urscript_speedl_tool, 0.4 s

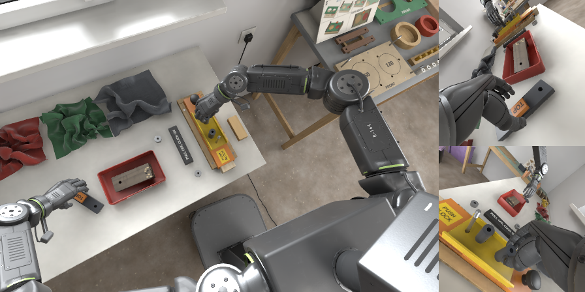R 70 769 326, 0 100 0, -87 0 -50, 17, tips 13 23 104, 17 53 105, 3 52 105, -11 47 102, -23 48 92. L -342 823 45, 0 100 0, -60 0 -80, 48, tips 13 -9 104, 18 -69 105, 3 -70 105, -10 -70 102, -23 -72 92. Base. Camera 866, 14 95 27, 99 -15 0

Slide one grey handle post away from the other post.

speedl(in_tool([-0.002, 0.000, -0.147, 0.00, 0.00, 0.00]), a=5) # right
rq_move(248) # right
set_thumb([0.000, 0.000, 0.000]) # right
set_index([0.000, 0.000, 0.000]) # right
set_middle([0.000, 0.000, 0.000]) # right
set_ring([0.000, 0.000, 0.000]) # right
set_little([0.000, 0.000, 0.000]) # right
speedl(in_tool([0.000, 0.000, 0.000, 0.00, 0.00, 0.00]), a=5) # left
rq_move(102) # left
set_thumb([0.000, 0.000, 0.000]) # left
set_index([0.000, 0.000, 0.000]) # left
set_middle([0.000, 0.000, 0.000]) # left
set_ring([0.000, 0.000, 0.000]) # left
set_little([0.000, 0.000, 0.000]) # left
set_base([0.000, 0.000, 0.000])
